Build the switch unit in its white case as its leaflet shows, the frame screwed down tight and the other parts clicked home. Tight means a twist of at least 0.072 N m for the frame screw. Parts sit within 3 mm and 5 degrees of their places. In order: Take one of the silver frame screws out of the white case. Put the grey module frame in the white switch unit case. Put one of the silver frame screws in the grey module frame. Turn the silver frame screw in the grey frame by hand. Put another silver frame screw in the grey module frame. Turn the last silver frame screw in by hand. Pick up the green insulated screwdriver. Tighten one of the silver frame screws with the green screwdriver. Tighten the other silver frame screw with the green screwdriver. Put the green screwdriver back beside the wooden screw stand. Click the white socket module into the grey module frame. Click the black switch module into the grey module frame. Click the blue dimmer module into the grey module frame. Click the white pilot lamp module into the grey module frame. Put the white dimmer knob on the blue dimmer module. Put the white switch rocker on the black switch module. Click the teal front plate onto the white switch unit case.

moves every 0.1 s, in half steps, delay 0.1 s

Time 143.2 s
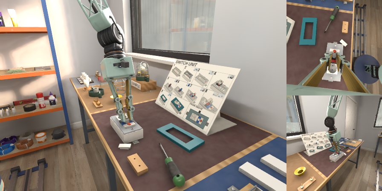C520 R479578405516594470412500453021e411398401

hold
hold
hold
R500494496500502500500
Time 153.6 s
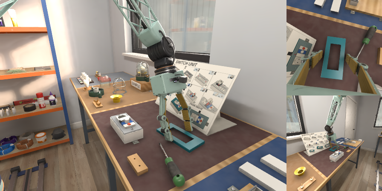C520 R533592396520594472419500441107e444422395

R500500500500500500469
hold
hold
hold
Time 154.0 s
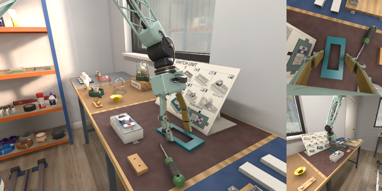C520 R533592396520594472419500441090e444422395

hold
hold
hold
hold
R495492502
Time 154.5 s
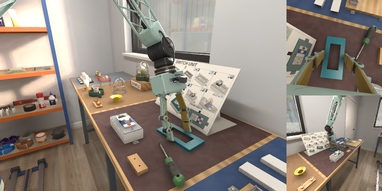C520 R533592396520594472419500441089e444422395

R485480504
R461460508500502500500
R435448516500504500500
R410446522499506502500
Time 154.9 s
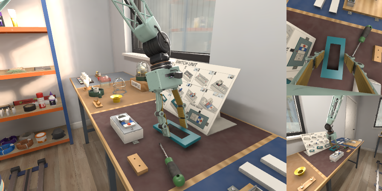C520 R527586397521594473419501442089e439418395

R395452526498508504500
R387460529500508504500
R383468529499508506500
R383476527499508506500
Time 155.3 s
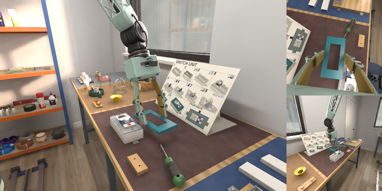C520 R504576403521594472416502446089e423404397

R388484527499510506500
R401492522499506506500
R419502517498506508500
R451506510
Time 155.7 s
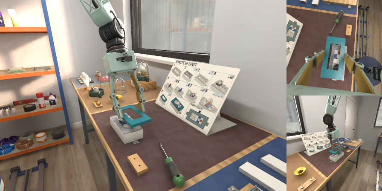C520 R481573408519593470413502450089e408396401

R473504505
R490504502
R497500501501502503500
hold
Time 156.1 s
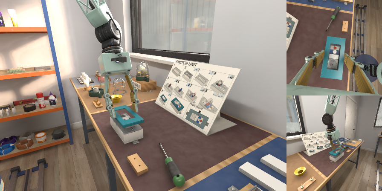C520 R476573409517594470413500451089e406395402

hold
hold
R500506500
R500512500
R499524502500502500500
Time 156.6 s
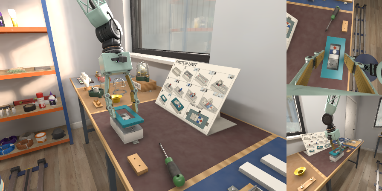C520 R476574409516594470412500452089e406395402

R499532502
R500534500
R500530500
R499524502503500499500
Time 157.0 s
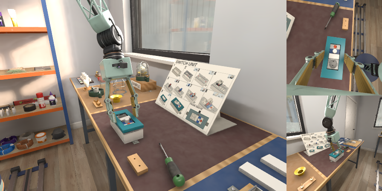C520 R476580409516594469412499453089e411399405

R500520500
R500524500502500501500
R500526500
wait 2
R500520500
R500516500
R500510500500500500500
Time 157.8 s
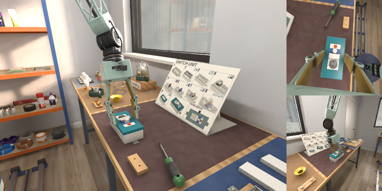C520 R476581409516594470412500453089e412400405

R500504500500500500517
hold
hold
hold
hold
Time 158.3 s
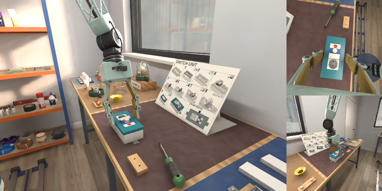C520 R476582410516594470412500453106e412400405

hold
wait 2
R500492500
R498484499
R494466499
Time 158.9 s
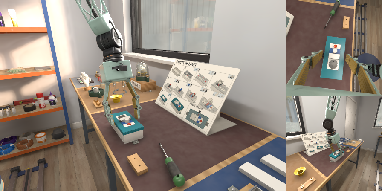C520 R476581410516594470412500453106e411399405

R488450497
R476430491
R465420486
R458416485
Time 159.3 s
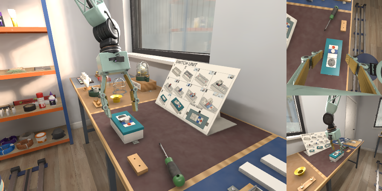C520 R473571409517594471412501453106e403393400

R460420486
R472440489
R481462493
R492486498
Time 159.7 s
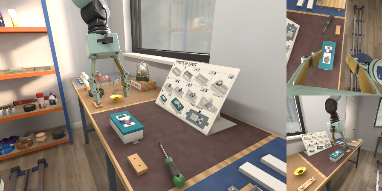C520 R465554406518594471412502452106e386383392

hold
hold
hold
hold
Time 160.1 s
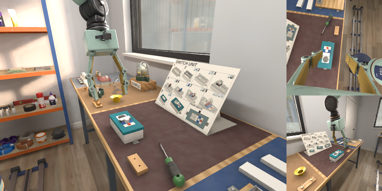C520 R464552405516594470412500453106e385382391

hold
hold
hold
hold
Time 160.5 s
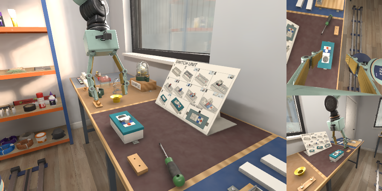C520 R464552405516594470412500453106e385382391

hold
hold
hold
hold
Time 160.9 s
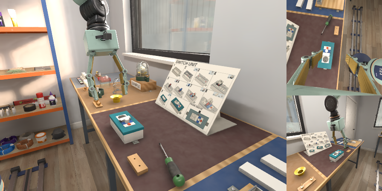C520 R464552405516594470412500453106e385382391

done
